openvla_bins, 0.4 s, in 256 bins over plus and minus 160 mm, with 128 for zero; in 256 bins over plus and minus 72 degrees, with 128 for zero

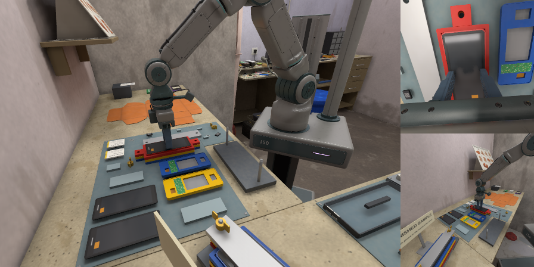R -110 24 650, 5 88 47, 31 44 -85, 45. Base. Camera 371, -4 -88 -47

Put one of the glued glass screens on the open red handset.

128 130 130 128 127 128 104 128 128 128
